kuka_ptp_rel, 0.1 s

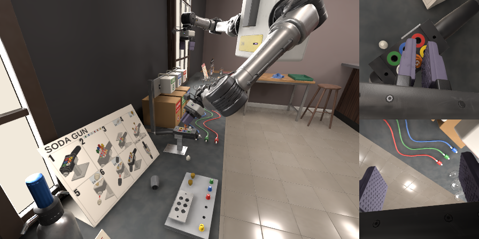R joints 25 93 -17 134 -83 91 16, 326 -402 510, 4 3 -100, 47 -88 -1, 94. L joints 50 20 -105 108 6 -102 -59, 397 68 181, 64 27 -72, 39 -92 0, 12. Torso joints 636. Base. Camera 517 824 549, -11 -90 -42, -99 11 1

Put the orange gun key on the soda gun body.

L: PTP_REL {A1 -0.09, A2 -0.03, A3 -0.05, A4 -0.16, A5 -0.08, A6 0.12, A7 0.04}
L: GRIP(7.7)
